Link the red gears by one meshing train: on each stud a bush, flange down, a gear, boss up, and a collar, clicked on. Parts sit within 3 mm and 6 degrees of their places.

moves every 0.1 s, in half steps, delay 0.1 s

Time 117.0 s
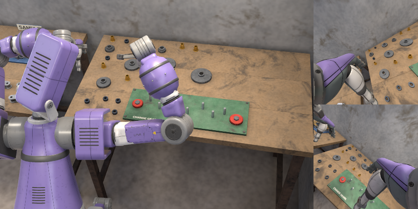C548 R469767531500600500505500600096t515488623i521606624m504606625r487607622e497768459 L397788574500600500496500400096t515512623i521394624m504394625r487393622e321752547

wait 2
Li501500500r500511501
Li502500500m501500500r500542494
Li502500500m502500500r502564467
Lr503552448
Lr503525455
Li501500500r501503475
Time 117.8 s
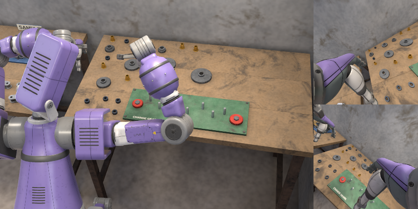C548 R469767531500600500505500600096t515488623i521606624m504606625r487607622e497768459 L397788574500600500496500400096t515512623i523394624m506394625r489457592e321752547

Lr500500492
Lr500499496
Lr500500498 B501500497
B502498491
B505496481
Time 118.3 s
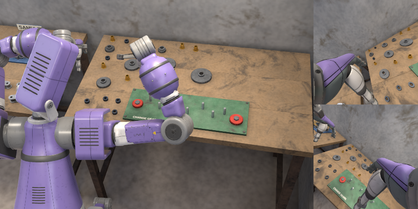C548 R469767531500600500505500600096t515488623i521606624m504606625r487607622e497768459 L397788574500600500496500400096t515512623i524395624m506394625r490460566e321752548

B508495470
B510493460
B512491452
B514490444
B516488436
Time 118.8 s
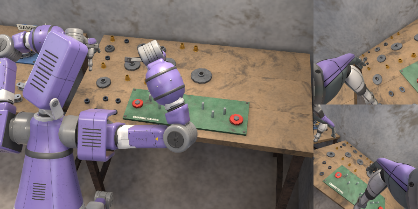C548 R480766524500600500516500599096t515488623i521606624m504606625r487607622e500768449 L413788575500600500484500401096t515512623i524395624m506394625r490460566e335752557

B517487430
B519486424
B520485420
B521484416
B520484416
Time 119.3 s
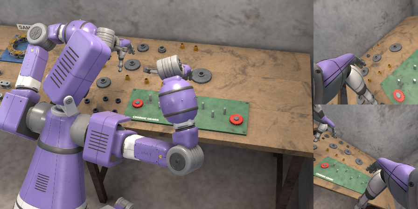C548 R502766503500600500540500592096t515488623i521606624m504606625r487607622e502768426 L450788570500600500460500408096t515512623i524395624m506394625r490460566e369752572

B521483413
B521484415
B521484416
B520485418
B519485422
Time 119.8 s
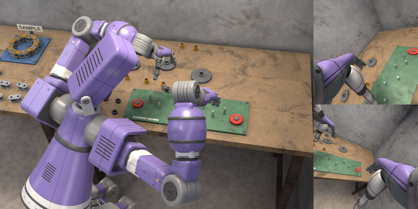C548 R520767472500600500566500575096t515488623i521606624m504606625r487607622e497768398 L490788551500600500434500425096t515512623i524395624m506394625r490460566e414752578

B518486427
B516487433
B514489441
B513491448
B511493456
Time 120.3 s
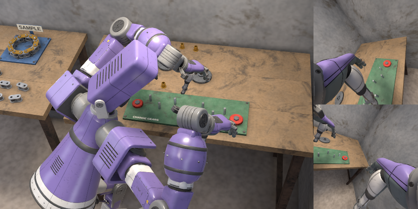C548 R527767443500600500583500556096t515488623i521606624m504606625r487607622e487768377 L519788527500600500418500443096t515512623i524395624m506394625r490460566e451752572

B509494466
B506496476
B504497486
hold
hold
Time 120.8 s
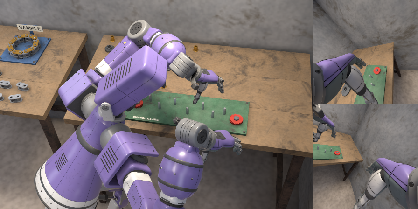C548 R528767430500600500588500547096t515488623i521606624m504606625r487607622e480768369 L529788514500600500412500453096t515512623i524395624m506394625r490460566e467752566

hold
hold
hold
hold
R500508500e504510501 L500508500e521544502
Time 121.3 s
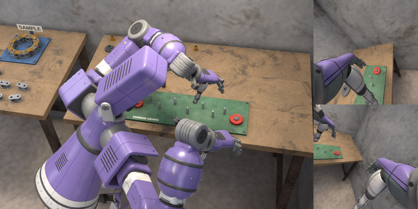C548 R528767430500600500588500547096t515488623i521606624m504606625r487607622e480768369 L529788514500600500412500453096t515512623i524395624m506394625r490460566e467752566

R502522502e511526502 L502522500e545600501
R502534502e515540503 L502536502e558634495
R502530500e513538504 L502532502e548618487
R498518498e511526502 L498518500e526570487
Re504508501
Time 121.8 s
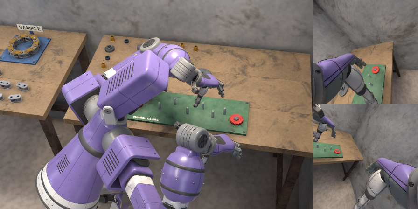C548 R529773430500600500588500547096t515488623i521606624m504606625r487607622e483776370 L529794515500600500412500453096t515512623i524394624m506394625r490460566e478777565

hold
R500500500
hold
Lt500498500i500504501m500502500
Lt500493501i500510501m500507500
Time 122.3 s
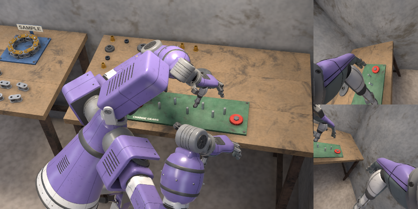C548 R528773430500600500588500547096t515488623i521606624m504606625r487607622e483776370 L529794515500600500412500453096t515512623i524395624m506394625r490460566e478777565

L500500500500502500500t500489501i500515501m500512500e495492505
Lt500486501i500512500m500512500e493486505
Lt500488500i500511500m500512500
Lt500489500i500511500m500512500
L500500500t500488500i500512500m500512500
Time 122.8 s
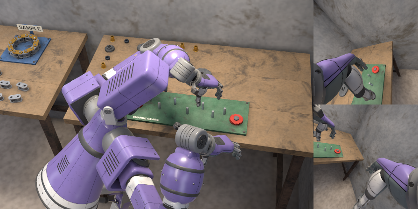C548 R528773430500600500588500547096t515488623i521606624m504606625r487607622e483776370 L529794515500600500411500454069t515495624i524413626m506410625r490460566e477775566

Lt500487500i500511500m500512500
Lt500489500i500505500m500512500
Lt500492500i500505500m500505500
Lt500498500m500504500
Lt500502500i500501500m500501500
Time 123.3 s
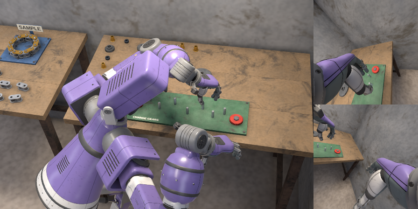C548 R528773430500600500588500547096t515488623i521606624m504606625r487607622e483776370 L529794515500600500411500454039t515480624i524426626m506426625r490460566e477775566

Lt500494499i499504499m500505499r500500499
L500500502t500499500i500501500m501500500r499500500
L498502511500502502500t500491499i500505499m500504499r500500499
L496506523501504506500t500501500i500499500m500499500r500500501
L495508536500506508500
L493512548498508511500
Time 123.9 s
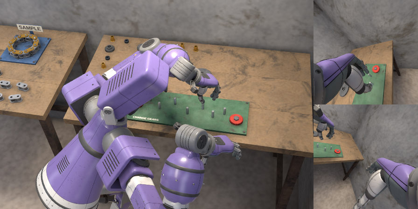C548 R528773430500600500588500547096t515488623i521606624m504606625r487607622e483776370 L528794517498600501411499455030t515475624i524431625m506429625r490460565e476776567

L489516561498512513500e468510547
L484520574499514515500e456512559
L478520586497516517500e449516563
L471524591495518517500e443522564
L462530599495520517500e430522569
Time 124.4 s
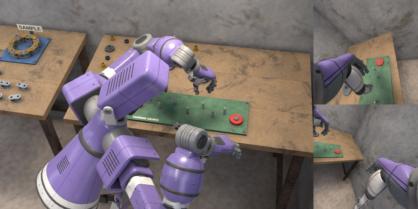C548 R528772430500600500588500547096t515488623i521606624m504606625r487607622e483776370 L524798533487599499407488465035t515478624i523428625m506428625r490460566e467779580

L455530602493522516500e420526568
L447530606491524516500e412526564
L437532608489526514500e398528562
L428532603488526511500e392522553
L419532599489524506500e381526547
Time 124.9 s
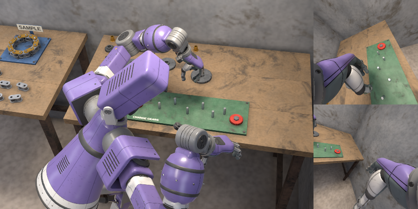C548 R528773430500600500588500547096t515488623i521606624m504606625r487607622e483776370 L511806559473596496405473486035t515478624i523428625m506428625r490460566e445786596

L415530596488524502500e377524536
L408530593487524498500e368520525
L406524583489524494500
L400524574490522492500
L401520566492520489500
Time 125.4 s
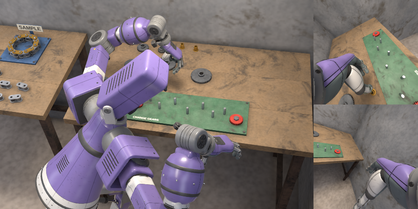C548 R528772430500600500588500547096t515488623i521606624m504606625r487607622e484776370 L489814583472596492404472510035t515478624i523428625m506428625r490460566e413791604

L403514557493518487500
L406510551497516486500
L411506544499512486500e394494466
L415502537501510484500e403492462
L420500530503510483500e412496458
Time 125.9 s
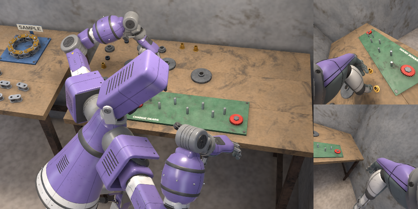C548 R528773430500600500588500547096t515488623i521606624m504606625r487607622e484776370 L464817597482598492404484525035t515478624i523428625m506428625r490460566e382791599

L427496524505508485500e424490456
L437498520506506487500e432490456
L448498514506504489500e445488460
L456496513506502491500e454484462
L463496509505502493500
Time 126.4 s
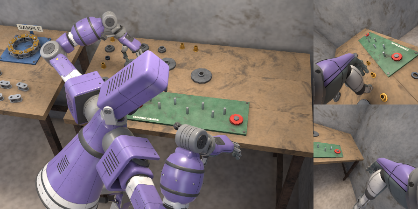C548 R528773430500600500588500547096t515488623i521606624m504606625r487607622e483776370 L447817603495600497405496531035t515478624i523428625m506428625r490460566e363789587

L471494506503502493500
L482496503503502495500
L490498502
hold
hold
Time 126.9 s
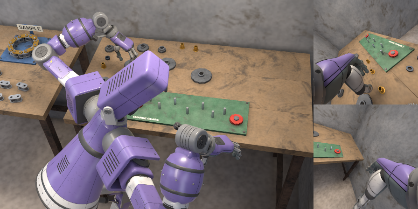C548 R528773430500600500588500547096t515488623i521606624m504606625r487607622e483776370 L441816604500600500405500532035t515478624i523428625m506428625r490460566e357787581

hold
L492506524502494500500
L484510552504488499500
L473516581504480497500
L468518598506476497500
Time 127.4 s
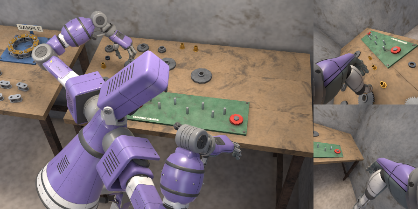C548 R528773430500600500588500547096t515488623i521606624m504606625r487607622e483776370 L438817611500600502404500527035t515478624i523428625m506428625r490460566e357787581

L466520606508474498500
L466520608508474500500
L466522608508474500500
L464522611508474500500
L466520610508474500500
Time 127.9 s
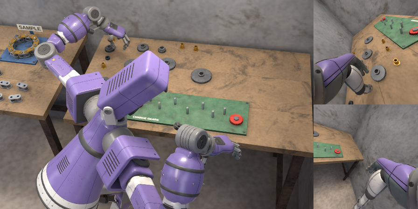C548 R528773430500600500588500547096t515488623i521606624m504606625r487607622e483776370 L429822638501600507400500504035t515478624i523428625m506428625r490460566e359787583

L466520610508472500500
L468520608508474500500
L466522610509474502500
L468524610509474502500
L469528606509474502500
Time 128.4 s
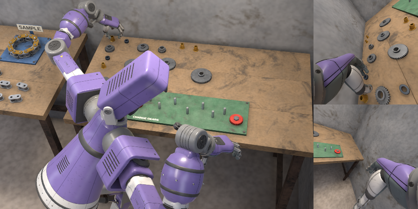C548 R528773430500600500588500547096t515488623i521606624m504606625r487607622e483776370 L420828666498599512402500481035t515478624i523428625m506428625r490460566e368789591

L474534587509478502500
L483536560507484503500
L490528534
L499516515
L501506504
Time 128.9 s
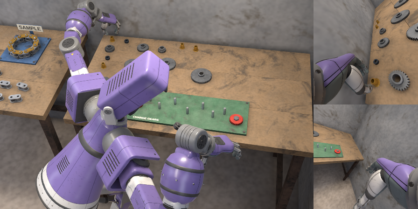C548 R528773430500600500588500547096t515488623i521606624m504606625r487607622e483776370 L414836683494599516405500468035t515478624i523428625m506428625r490460566e382793599

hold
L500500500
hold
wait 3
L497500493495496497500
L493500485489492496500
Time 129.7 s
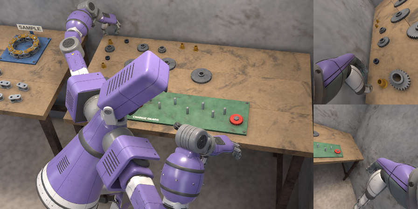C548 R528773430500600500588500547096t515488623i521606624m504606625r487607622e483776370 L414836683494599516405500467035t515478624i523428625m506428625r490460566e382793599

L490500478485486495500
L489500474482484493500
L487498474482486493500
L490496480486490492500
L496500489493494495500
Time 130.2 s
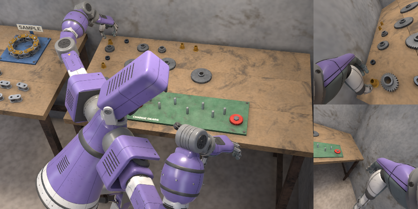C548 R528773430500600500588500547096t515488623i521606624m504606625r487607622e483776370 L412836677499600502410500457035t515478624i523428625m506428625r490460566e377792596

L497502496
L500502500498500500500
hold
hold
hold
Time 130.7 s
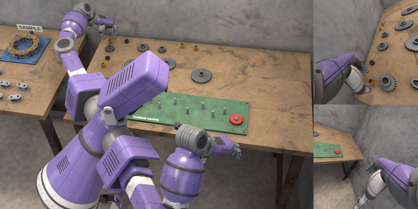C548 R528773430500600500588500547096t515488623i521606624m504606625r487607622e483776370 L412836676500600500411500455035t515478624i523428625m506428625r490460566e376792596

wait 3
L498522498t500495500i500504500m500505500
L498542498500498500500t500490500i500510500m500510500
L498540498t500489500i500511500m500511500
L500522500500502500500t500490500i500511500m500511500
L500508500t500499500i500501500m500501500r500500499
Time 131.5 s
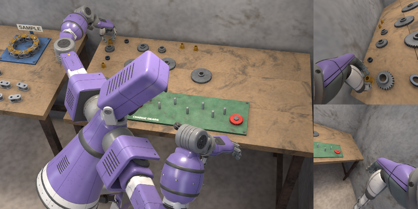C548 R528773430500600500588500547096t515488623i521606624m504606625r487607622e483776370 L411842675500600500411500454019t515470624i523436625m506436625r490460566e376792595

Lt501494498i500502499m500501499r500500498
Lt501487495i499504497m500503497r500500497
Lt502485495i499507498m500506497r500500497
L500496500t501486495i498508497m500507497r500500497
L500488500t501487496i498509498r500500497
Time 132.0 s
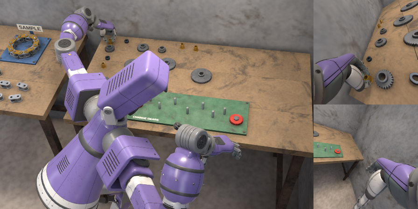C548 R528773430500600500588500547096t515488623i521606624m504606625r487607622e483776370 L411843675500600500410500456011t516465623i524438625m506439624r490460564e376792596

L500474500r500500497
L502460500i499509497r500500497
L504448491500502500500r500499497
L512440477500506500500
L525446448500514500500e461490477
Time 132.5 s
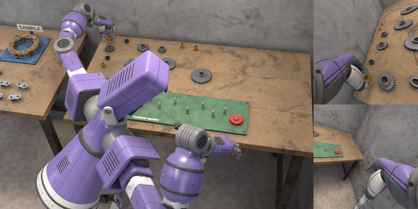C548 R528773430500600500588500547096t515488623i521606624m504606625r487607622e483776370 L412835675500600500410500456011t515466623i524439625m506440624r490460559e376791595

L538458423500520500500t501485495r500499498e449488469
L547476405500526500500m500507498e447488466
L548490399500528500500e450488463
L549498397498528498500i498509497r500499499e459494469
L551502396498528498500e466496472
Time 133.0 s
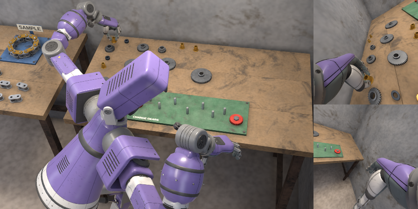C548 R528773430500600500588500547096t515488623i521606624m504606625r487607622e483775370 L421826656499600501404500472010t515465623i524439625m506440625r490458556e364788588

L552500398498528498500
L551502396498528500500
L550500399498528500500
L550500399498528498500
L551500396498528498500
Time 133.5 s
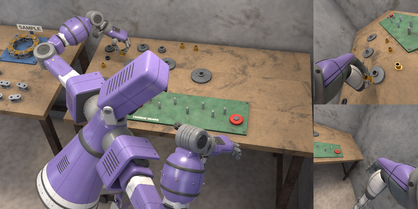C548 R528773430500600500588500547096t515488623i521606624m504606625r487607622e484776370 L434826630499600501400499496010t515465623i524439625m506441625r490457556e358787582

L551500396498528498500
L550500399498528500500
L550500399498528500500
L550500401500526498500e515510515
L551498396500528498500t502488496i499508497m499505497
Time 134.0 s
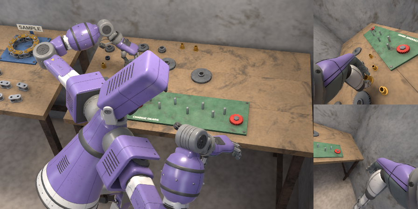C548 R528773430500600500588500547096t515488623i521606624m504606625r487607622e483776370 L447826605499600500402499521010t515465623i524439625m506441625r490457556e358786582

L550498399498528500500t502486495m499506497
L550500401498528500500t502485495i498509497
L552502398498528498500t502484494i498510497m500507497
L548502401498526498500
L541506415500522500500
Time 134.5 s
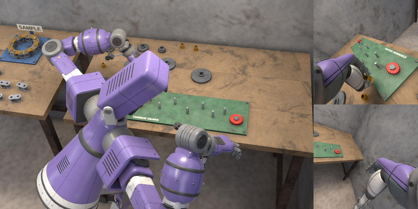C548 R528773430500600500588500547096t515488623i521606624m504606625r487607622e483776370 L460826579500600500410500544010t516465623i524439625m505441624r490457556e367788590

L532508433500518500500
L519510460
L508508486498504498500
L502506498t501485495
hold
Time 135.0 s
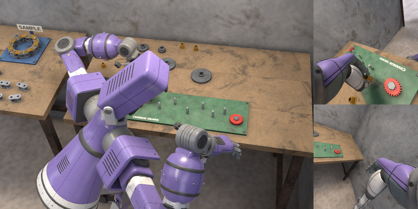C548 R528773430500600500588500547096t515488623i521606624m504606625r487607622e483776370 L467828564500600500416500555010t516465623i524439625m506441624r490457556e378791597

hold
hold
hold
L502502500
L504506501
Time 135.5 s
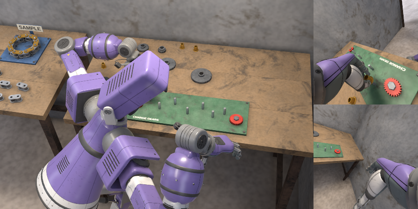C548 R528773430500600500588500547096t515488623i521606624m504606625r487607622e483776370 L468829565500600500417500555010t516465623i524440625m506441624r490457556e378791597

L504510501
L502512502
L500512500
L500512500
L500512500
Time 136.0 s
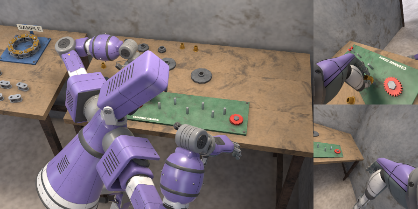C548 R528773430500600500588500547096t515488623i521606624m504606625r487607622e483776370 L468831565500600500417500555010t516466623i524440625m506441624r490457556e378792597

L500512500
L500512500
L500512500
L500512500
L500512500
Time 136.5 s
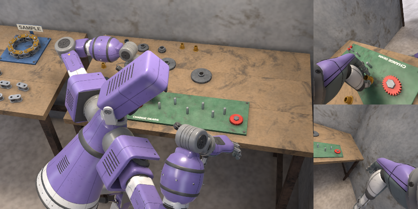C548 R528773430500600500588500547096t515488623i521606624m504606625r487607622e483776370 L468834565500600500417500555010t516466623i524440625m506441624r490457556e378792596

L500512500
L500512500t500484494i498510496m500506498
L500512500
L500512500
L502512500
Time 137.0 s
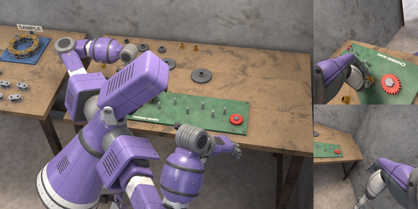C548 R528773430500600500588500547096t515488623i521606624m504606625r487607622e483776370 L468837565500600500417500555010t515466623i524440625m506441625r490457556e377792596

L502512500
L500512500
L500512500
hold
L500504500
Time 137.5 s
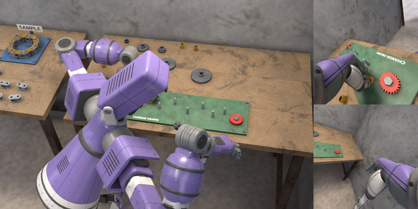C548 R528773430500600500588500547096t515488623i521606624m504606625r487607622e483776370 L468840565500600500417500555010t515466623i524440624m506441624r490457556e377792596

hold
hold
L500500500
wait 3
L500500500
Lt502484495
hold
hold
L500502500t502487496i498507498m500505498
L500504502500502500500t501496498i499502499m500502499
Lt500501500i500499500m500499500
L500502500m500498500
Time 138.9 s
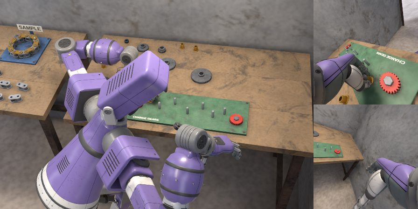C548 R528773430500600500588500547096t515488623i521606624m504606625r487607622e483776370 L468840565500600500417501556011t515467623i524439625m506441624r490457556e377792596

L500494500t499502500i500499500m500498500
L500480500t500502500i500498500m500497500
L500460500502498500500t500506500i500494500m500493500r500501502
L498448502t500509500i500490500m500489500r500501505
L488452512500496500500m500491501r500501505
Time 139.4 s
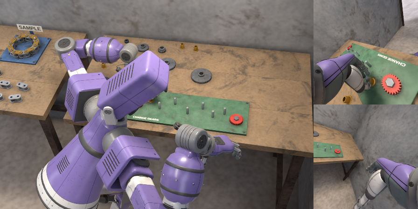C548 R528773430500600500588500547096t515488623i521606624m504606625r487607622e483776370 L468835565500600500417500555022t515472624i524435625m506435625r490458557e377792596

L473462530498494500500t500505501i500495501r500501506
L451476552500488500500r500501505
L434488570500484500500r500501505
L428498579500482502500e419478440
L424502582500482502500e431484440
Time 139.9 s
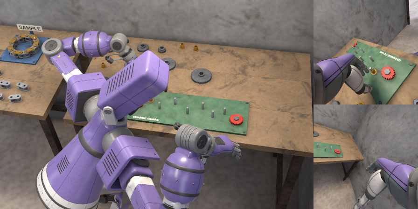C548 R528773430500600500588500547096t515488623i521606624m504606625r487607622e483776370 L457828576501600500412501547035t515478625i524428626m506428625r490460565e366787589

L426506581500482500500e442490444
L426506580500482500500e451494448
L426504580500480502500
L426506580500480502500
L424506582500482502500
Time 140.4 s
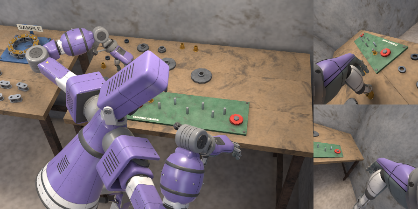C548 R528773430500600500588500547096t515488623i521606624m504606625r487607622e483776370 L437829597500600500405500532035t515478625i524428626m506428625r490460566e351784575

L426504581500482502500
L426504580500482502500
L426506580502482500500
L426510581502482500500
L429514577500482502500
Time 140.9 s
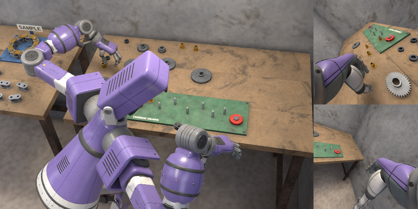C548 R528773430500600500588500547096t515488623i521606624m504606625r487607622e483776370 L418830617501600500401501516035t515478625i524428626m506428625r490460566e347784569

L441522564500484502500
L458528545500488502500
L478524525
L492516510
hold
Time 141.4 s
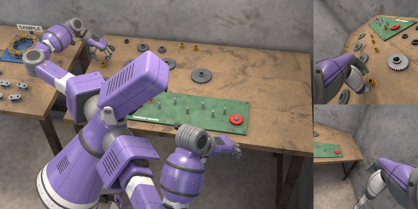C548 R528773430500600500588500547096t515488623i521606624m504606625r487607622e483776370 L406836629500600499400500506035t515478625i524428626m506428625r490460566e348785570

L502502500
hold
hold
hold
L500520498t500493500i500507500m500506500
L499540496500498500500t500487500i500512500m500511500
